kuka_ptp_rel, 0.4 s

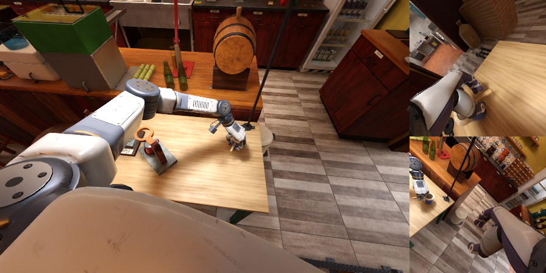R joints 79 70 -50 105 88 -83 8, 530 -341 1308, 0 0 -100, 91 43 0, 46, tips 15 16 124, 24 77 125, 7 77 125, -10 40 66, -22 40 59. L joints 71 24 -105 65 124 -45 -76, 555 57 901, 0 0 -100, 10 99 0, 27, tips 15 -26 124, 24 -68 126, 7 -68 125, -10 -41 66, -21 -39 60. Torso joints 858. Base. Camera 117 29 1559, 53 23 -82, 40 -92 0

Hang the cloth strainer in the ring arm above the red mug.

R: PTP_REL {A1 -0.01, A2 -0.03, A3 -0.01, A4 -0.06, A5 -0.01, A6 0.01, A7 -0.04}
L: PTP_REL {A1 -0.42, A2 -0.28, A3 0.23, A4 -0.72, A5 0.03, A6 -0.14, A7 -0.46}
L: GRIP(22.3)
L: SET_thumb({thumb_x 0.3, thumb_y -3.8, thumb_z 0.0})
L: SET_index({index_x 0.0, index_y 6.1, index_z 0.0})
L: SET_middle({middle_x 0.0, middle_y 5.1, middle_z 0.0})
